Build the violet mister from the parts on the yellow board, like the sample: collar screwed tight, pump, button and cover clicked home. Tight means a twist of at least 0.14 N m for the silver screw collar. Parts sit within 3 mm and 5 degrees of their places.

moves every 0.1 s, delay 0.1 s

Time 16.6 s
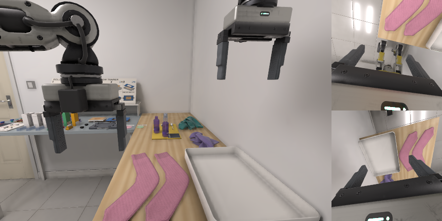C513 R545499322500600500400500493110e532479260 L462535308500600500600500507110e407493263 E496513

hold
R500498500 L500498500
R500492500e500492500 L500492500e500492500
R500484500e499483499 L500484500e500483500
R500478500e500478500 L500478500e500478500
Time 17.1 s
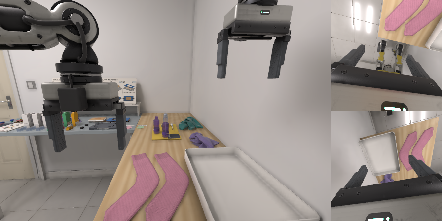C513 R545499322500600500400500493110e532479260 L462534308500600500600500507110e407493263 E496513

R500474500e504478501 L500474500e501478500
R500475500e506478501 L500474500e501478500
R500478500e502479500 L501478500e501479500
R500479500e501479500 L500480500e500479500
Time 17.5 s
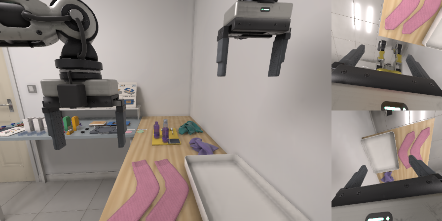C513 R545498322500600500400500493110e534479260 L462533308500600500600500507110e407493263 E496513

R500479500e501479500 L500480500e500479500
R500480500e499480500 L500480500e500479500
R500480500e499480500 L500480500e500480500
R500482500e497481500 L500481500e499480500
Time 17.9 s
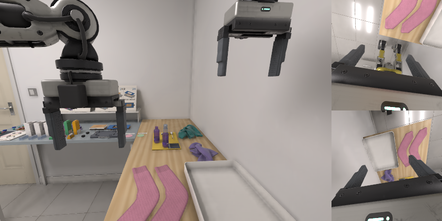C513 R545498322500600500400500493110e534480260 L462533308500600500600500507110e407494263 E496513

R500486500e494481498 L500486500e498481500
R500493500e495488498 L500493500e498488500
hold
hold
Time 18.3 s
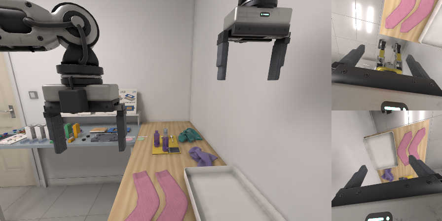C513 R545500322500600500400500493110e532479260 L462535308500600500600500507110e407493264 E496513

hold
hold
hold
B500500504
B500500511
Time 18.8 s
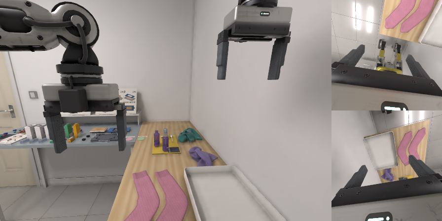C513 R545499322500600500400500493110e532479260 L462534308500600500600500507110e407493263 E496513

B500500521
L499500499 B500500531
R499500500 B500500540
R498500500 L499500500 B500500547
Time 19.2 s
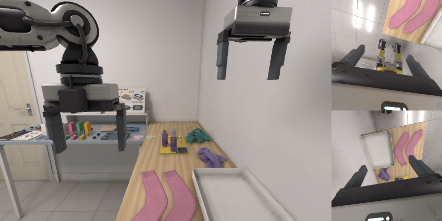C513 R545499322500600500400500493110e533479259 L462535308500600500600500507110e407493265 E496513

B500500555
B500500562
B500500568
B500500572
